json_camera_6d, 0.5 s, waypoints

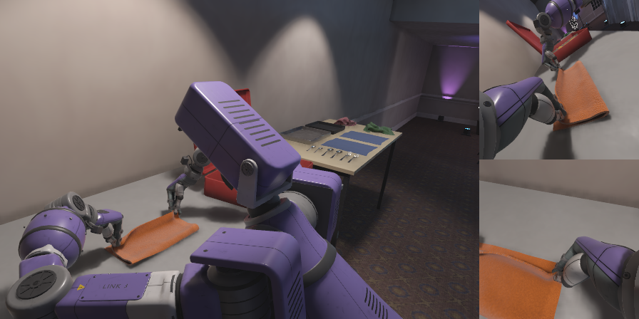R -231 181 1189, -7 97 -24, -78 10 62, 0, tips 14 42 123, 22 51 126, 4 48 125, -12 47 122. L -359 240 978, 0 86 51, -37 48 -80, 0, tips 13 -45 124, 21 -48 125, 3 -50 126, -13 -47 121. Base. Camera 604, 9 -95 -31
{"right": {"position": [-0.231, 0.181, 1.189], "rotation": [-0.622, -0.226, -0.750, -0.780, 0.096, 0.618], "gripper": 0.000, "thumb": [0.014, 0.042, 0.123], "index": [0.022, 0.051, 0.126], "middle": [0.004, 0.048, 0.125], "ring": [-0.012, 0.047, 0.122]}, "left": {"position": [-0.359, 0.240, 0.978], "rotation": [0.929, 0.193, -0.315, -0.369, 0.476, -0.798], "gripper": 0.000, "thumb": [0.013, -0.045, 0.124], "index": [0.021, -0.048, 0.125], "middle": [0.003, -0.050, 0.126], "ring": [-0.013, -0.047, 0.121]}, "base": [0.000, 0.000, 0.000]}

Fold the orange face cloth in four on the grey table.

{"right": {"position": [-0.235, 0.186, 1.193], "rotation": [-0.633, -0.212, -0.744, -0.772, 0.118, 0.624], "gripper": 0.000, "thumb": [0.022, 0.083, 0.097], "index": [0.017, 0.022, 0.110], "middle": [0.006, 0.033, 0.116], "ring": [-0.012, 0.047, 0.122]}, "left": {"position": [-0.362, 0.245, 0.982], "rotation": [0.932, 0.191, -0.307, -0.361, 0.470, -0.805], "gripper": 0.000, "thumb": [0.022, -0.088, 0.095], "index": [0.018, -0.023, 0.110], "middle": [0.006, -0.032, 0.116], "ring": [-0.013, -0.047, 0.121]}, "base": [0.000, 0.000, -0.001]}
